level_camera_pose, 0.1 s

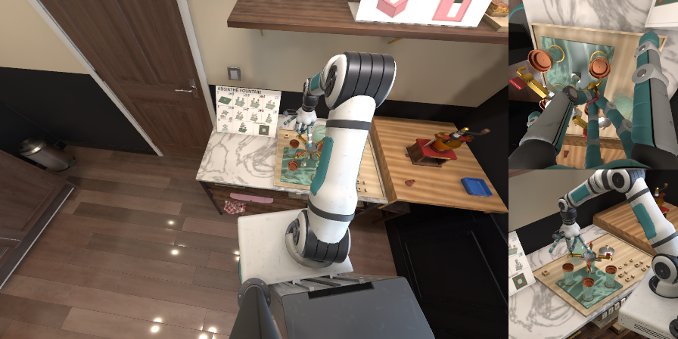R 254 687 637, 3 100 -4, 84 -1 55, 4, tips 0 -10 146, 98 -32 141, 6 8 147, -6 8 146, -100 -33 140. Base. Camera 1792, 0 86 50, 100 0 0
R564672409503600496584499555004t500500500i500500500m500500500r500500500l500500500 B500500500

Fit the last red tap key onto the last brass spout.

R564673409503600496584500555000t500515490i502500499m491489492r511488490
